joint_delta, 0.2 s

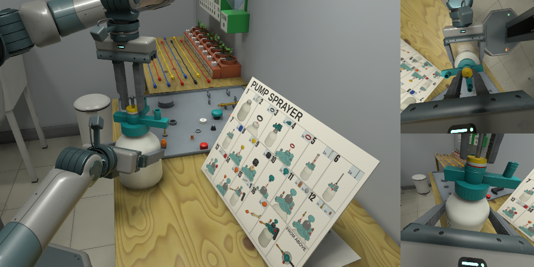R joints 56 23 -77 118 -117 37 -1, 456 188 93, 1 91 -42, 100 -1 0, 117. L joints 104 44 -85 128 107 -95 -4, 456 186 229, 0 0 -100, -100 -3 0, 31. Torso joints 631. Base. Camera 836 -485 593, -25 82 -51, 96 29 0

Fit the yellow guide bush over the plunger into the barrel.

R500500500500500501501490 L499497497499499498501514 B500500500
